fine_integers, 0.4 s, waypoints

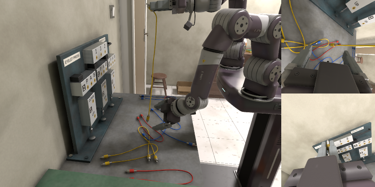R 496 141 588, 100 2 -8, 0 -97 -26, 12. L 459 233 139, 64 -44 -63, 0 -82 57, 94. Base. Camera 426 961 592, 13 -90 -42, -99 -14 0
49576,14067,58790,-21658,2598,-19897,1185,45923,23321,13931,24054,2766,8663,9400,0,0,0

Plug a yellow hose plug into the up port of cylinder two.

49577,14071,58797,-21655,2599,-19898,0,45924,23335,13931,24055,2771,8652,9400,0,1,2
